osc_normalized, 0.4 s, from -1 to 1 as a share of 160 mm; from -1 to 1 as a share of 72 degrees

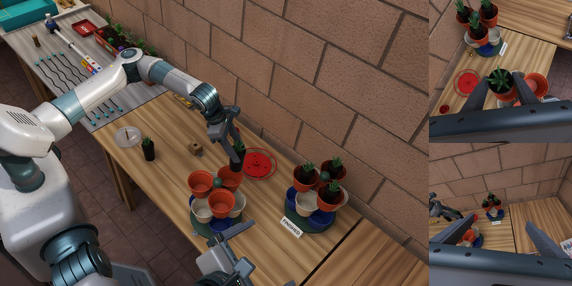R 409 -473 659, 80 18 -57, 1 -96 -29, 128. L 665 -53 379, 32 -36 -88, -76 -64 -1, 57. Base. Camera 152 -647 1340, 37 53 -76, 84 -55 2

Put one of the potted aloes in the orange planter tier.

[0.000, 0.000, 0.000, 0.000, 0.000, 0.000, -1.00, -0.443, -0.314, -0.112, -0.004, 0.006, -0.094, 0.15, 0.000, 0.000, 0.000]
